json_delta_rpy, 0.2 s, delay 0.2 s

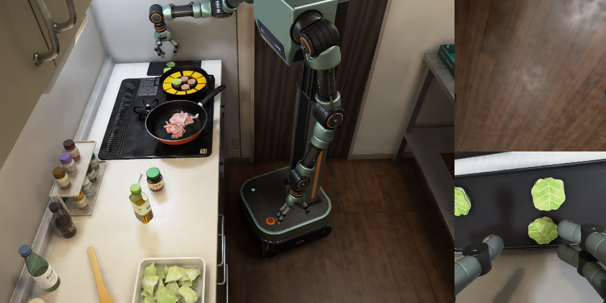R 413 -616 957, -12 -7 -99, 90 -43 -8, 46, tips 0 -32 146, 12 31 147, -12 31 147. L 140 316 555, 10 9 -99, -99 4 -9, 126, tips 0 75 145, 12 -74 147, -12 -74 147. Base. Camera 735 1207 2063, -22 -66 -72, -93 36 -5

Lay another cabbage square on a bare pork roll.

{"right": {"position": {"x": -0.1, "y": -3.7, "z": -4.8}, "rotation": {"roll": -0.1, "pitch": -1.2, "yaw": 1.2}}}
